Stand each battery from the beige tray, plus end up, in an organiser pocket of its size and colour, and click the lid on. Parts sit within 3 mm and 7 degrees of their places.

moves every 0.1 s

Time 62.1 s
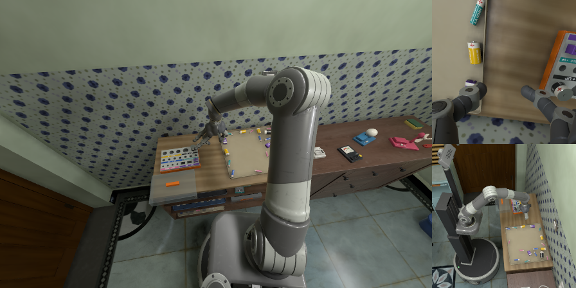C551 R501673396497600507404499473056t500460676i530624658m500538678r470621660e545547322

R542506534504497501500r500504496e523511510
R541506533504497501500r500504496
R541507533503497500500r500503497
R542508534503497500500
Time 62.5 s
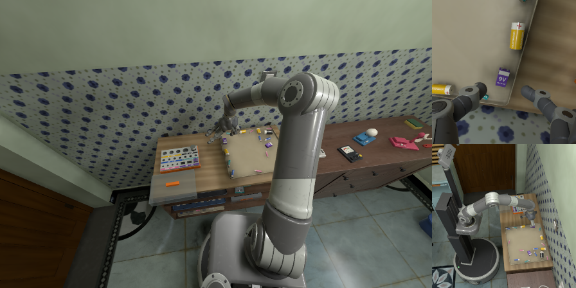C551 R519676411496599512405500468056t500460676i530625657m500538678r470620661e555552327

R541509534504497501500
R541509533504497501500r500503497
R541510533503497501500
R540511533503497501500r500503497
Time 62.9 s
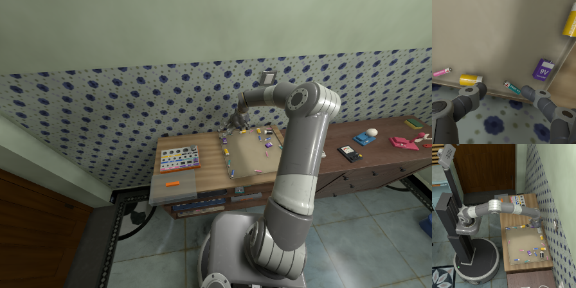C551 R537680426493599516407499463056t500460676i530625657m500538678r470619662e564561332

R539511532504497501500r500503497
R532511526503498501500r500503497
R520513516502499500500r500503497
R508512507502499500500
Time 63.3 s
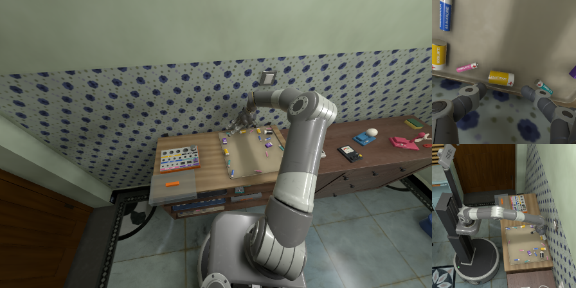C551 R549686436492598518408500460056t500460676i530625657m500538678r470616664e571571337

R502505502r500505496
hold
Rr500506495
Rr500505496
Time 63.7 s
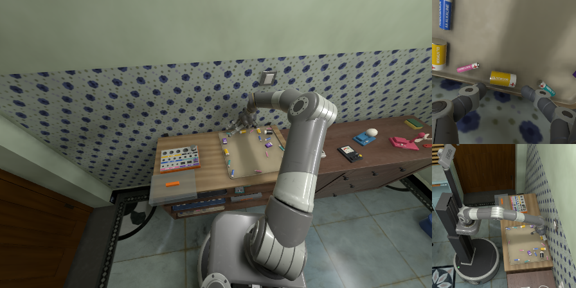C551 R549686436491598519408500460056t500460676i530625657m500538678r470621661e572572337

R500505500r500504496
R500512500
R500515500
R500512500
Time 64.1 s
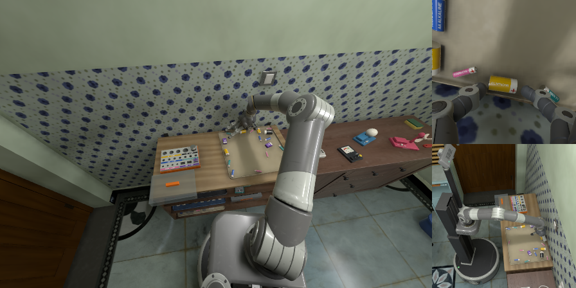C551 R549691436491598519408500460056t500460676i530625657m500538678r470624657e572574338

R500510500
R500509500
R500506500
hold
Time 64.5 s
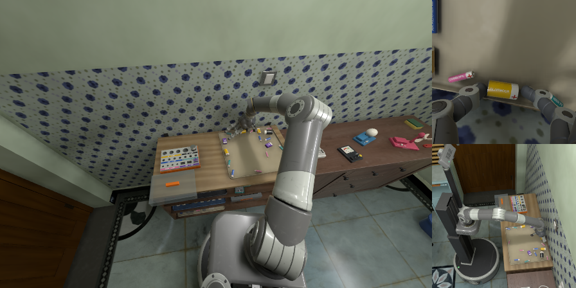C551 R549694436492598519408500460056t500460676i530625657m500538678r470624657e572576340

hold
Rt500505500m500495500
hold
Rt500506500m500495500
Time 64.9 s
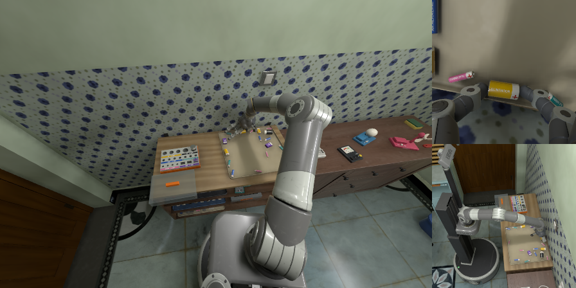C551 R549694436492598519408500460049t500463676i530625657m500535678r470624657e572576340

R500500500t500506500m500495500
Rt500502499i500499500m500497499
Rt500502499i500496503m500496499r500496504
Rt500502499i500493506r500494505
R499500500500499500500i500495504r500493506
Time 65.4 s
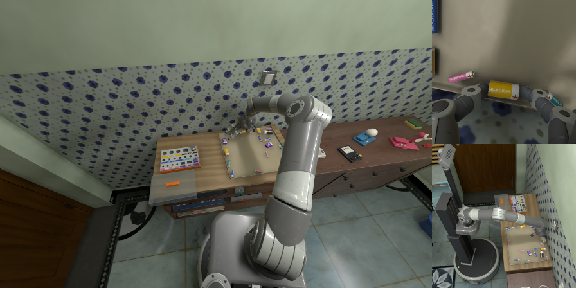C551 R549694436492598519408500460048t500463676i530621660m500534678r470621660e572576340

R500500500i500494505
Ri500495504r500495503
hold
R501498500500501500500
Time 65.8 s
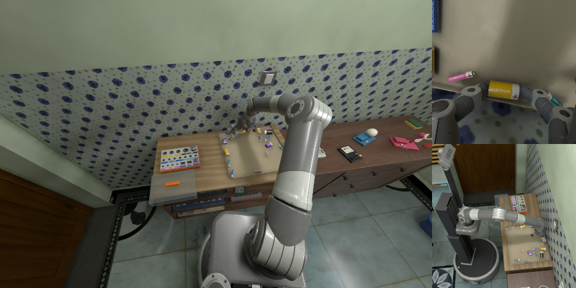C551 R549694436491598519409500459047t500463676i530614665m500534678r470614665e572576340

R500488498500503500500i500498501r500499501
R499479496500505500500
R499483492500510500500
R498493488500516500500
